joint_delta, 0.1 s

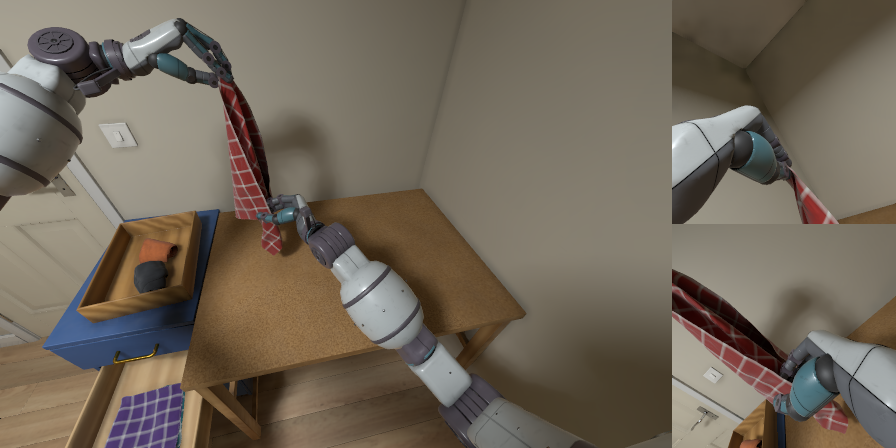R joints 36 14 -28 109 13 -39 93, 758 67 1060, 39 90 -21, 91 -40 -1, 20, tips 22 37 153, 30 77 154, 6 77 154. L joints 88 40 -47 78 138 -53 -58, 820 97 1386, 19 -79 -59, -14 57 -81, 0, tips 17 -48 155, 26 -60 154, 6 -62 155. Torso joints 524. Base. Head -12 41. Camera 164 -17 1507, 74 -15 -66, -20 -98 0

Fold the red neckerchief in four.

R503500500495502502499494t500503500i500496500m500495500 L500500500500500499500500t507467487i503516493m500509496
